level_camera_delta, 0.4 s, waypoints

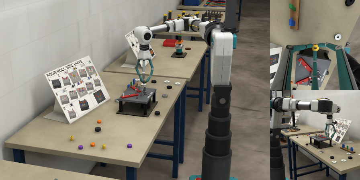R 52 815 2348, 0 100 1, 82 1 -58, 21, tips 0 -16 199, 15 9 199, -16 9 199. Base. Camera 927, 0 35 94, 100 1 0

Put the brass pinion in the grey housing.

R506446342500469499486t500509497i487492495m513492495 B500500500
